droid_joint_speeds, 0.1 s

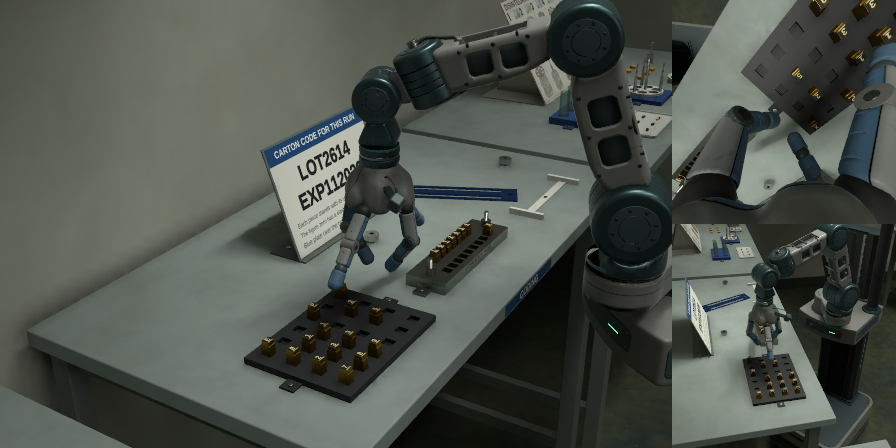R joints -43 62 11 105 1 64 20, 521 -7 986, 0 -1 -100, 77 -64 1, 21, tips 0 -20 158, 124 0 138, 0 20 157, -124 0 138. Torso joints 578. Base. Camera 706 1186 1604, -9 -90 -42, -99 11 -3

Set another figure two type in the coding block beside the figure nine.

[-0.20, -0.14, 0.65, -0.77, -0.02, 0.22, 0.29, 0.87, 0.000, 0.000, 0.000, 0.000, 0.000, 0.000, 0.000, 0.000, 0.000, 0.000, 0.000, 0.000, -0.006, 0.000, 0.000, 0.00]
